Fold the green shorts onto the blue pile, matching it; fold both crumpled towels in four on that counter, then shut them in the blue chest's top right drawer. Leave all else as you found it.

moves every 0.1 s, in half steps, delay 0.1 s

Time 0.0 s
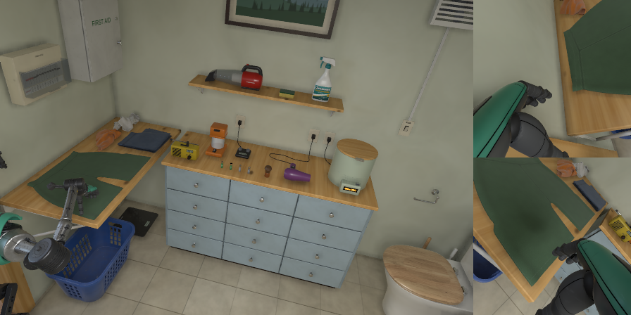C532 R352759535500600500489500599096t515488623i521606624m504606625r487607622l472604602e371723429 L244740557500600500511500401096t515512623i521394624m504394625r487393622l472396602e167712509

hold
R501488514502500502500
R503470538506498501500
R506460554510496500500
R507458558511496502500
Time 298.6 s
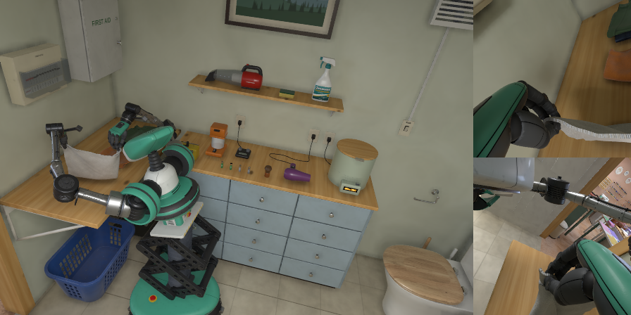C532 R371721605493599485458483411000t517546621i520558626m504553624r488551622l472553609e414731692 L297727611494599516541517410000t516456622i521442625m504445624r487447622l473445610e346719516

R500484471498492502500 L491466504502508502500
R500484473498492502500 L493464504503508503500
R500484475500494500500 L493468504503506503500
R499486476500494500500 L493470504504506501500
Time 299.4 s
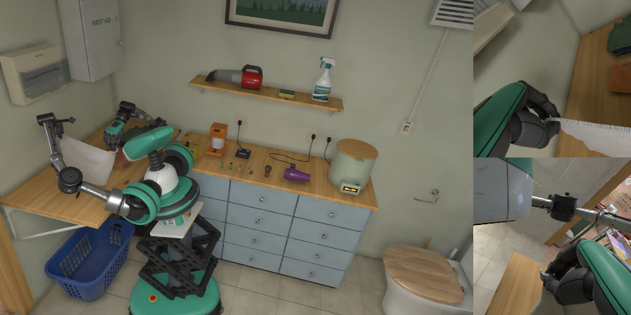C532 R371716596494599484465483408000t517546621i520558626m504553624r488551622l472553609e406726686 L294716613493598520533521408000t516456622i521442625m505445624r487447622l473445610e347716523

hold
hold
hold
hold
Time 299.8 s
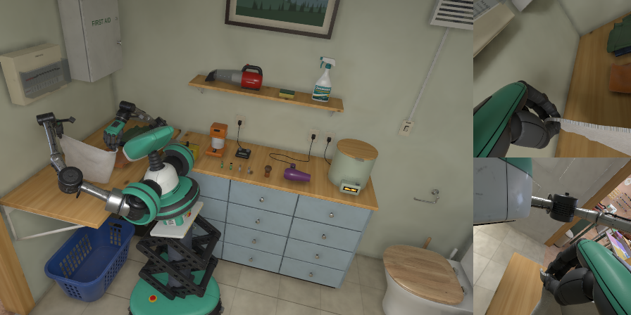C532 R371716596494598484465483408000t517546621i520558626m504553624r488551622l472553609e406726686 L294716613493598520533521408000t516456622i521442625m505445624r487447622l473445610e347716523

hold
hold
hold
hold
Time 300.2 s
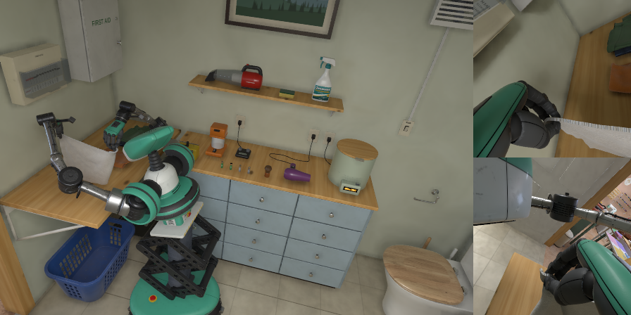C532 R371716596494598484465483408000t517546621i520558626m504553624r488551622l472553609e406726686 L294716613493598520533521408000t516456622i521442625m505445624r487447622l473445610e347716523

hold
hold
hold
hold
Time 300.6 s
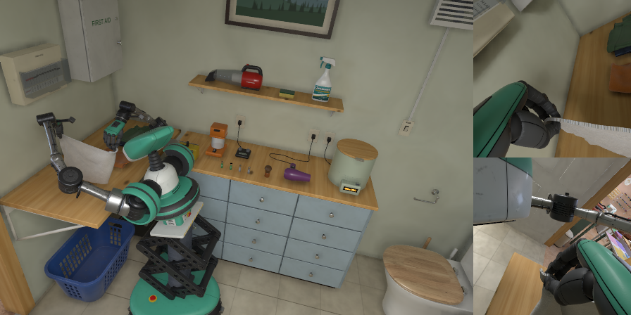C532 R371716596494598484465483408000t517546621i520558626m504553624r488551622l472553609e406726686 L294716613493598520533521408000t516456622i521442625m505445624r487447622l473445610e347716523

hold
hold
hold
hold
